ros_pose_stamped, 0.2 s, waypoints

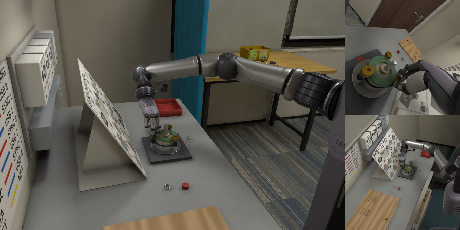R 443 -465 74, 3 12 -99, 28 95 12, 9, tips 14 29 104, 21 50 105, 4 51 105, -8 35 47. Base. Camera 872 263 546, -51 -74 -43, -83 56 4
pose: {position: {x: 0.4427, y: -0.4649, z: 0.0741}, orientation: {x: 0.144, y: 0.988, z: 0.062, w: 0.008}}
gripper: {position: 0.0095}
thumb: {thumb_x: 0.0138, thumb_y: 0.0286, thumb_z: 0.1040}
index: {index_x: 0.0213, index_y: 0.0505, index_z: 0.1054}
middle: {middle_x: 0.0041, middle_y: 0.0509, middle_z: 0.1047}
ring: {ring_x: -0.0082, ring_y: 0.0353, ring_z: 0.0471}
base: {forward: 0.0000, left: 0.0000, turn_left: 0.000}

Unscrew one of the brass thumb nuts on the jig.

pose: {position: {x: 0.4436, y: -0.4634, z: 0.0749}, orientation: {x: 0.066, y: 0.996, z: 0.065, w: 0.006}}
gripper: {position: 0.0000}
thumb: {thumb_x: 0.0134, thumb_y: 0.0465, thumb_z: 0.0971}
index: {index_x: 0.0184, index_y: 0.0392, index_z: 0.1014}
middle: {middle_x: 0.0044, middle_y: 0.0415, middle_z: 0.1004}
ring: {ring_x: -0.0082, ring_y: 0.0348, ring_z: 0.0478}
base: {forward: -0.0001, left: 0.0000, turn_left: 0.000}
